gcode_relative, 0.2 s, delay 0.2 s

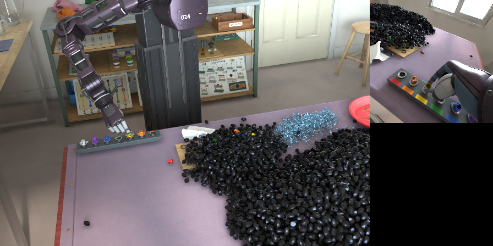R 269 -375 50, 7 40 -91, 97 -23 -2, 4, tips 12 28 104, 13 52 105, 6 37 60, -8 34 54, -18 33 48. Base. Camera 1402 -781 733, -76 42 -49, 52 85 -7

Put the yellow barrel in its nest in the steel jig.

G91 G1 X-0.8 Y0.1 Z-3.0 A0.0 B0.0 C0.0 S0.9
